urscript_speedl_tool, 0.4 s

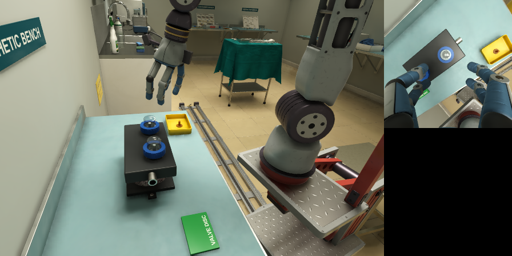R -70 229 578, -22 98 3, 35 5 93, 75, tips 18 -46 146, 18 46 147, -18 46 146, -18 -45 146. Base. Camera 490, 3 51 86, 100 -6 0

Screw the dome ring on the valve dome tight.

speedl(in_tool([-0.021, 0.008, -0.053, 0.08, 0.15, -0.22]), a=5)
rq_move(101)
set_thumb([0.000, 0.000, 0.000])
set_index([0.000, 0.000, 0.000])
set_middle([0.000, 0.000, 0.000])
set_ring([0.000, 0.000, 0.000])
set_base([0.000, 0.000, 0.000])
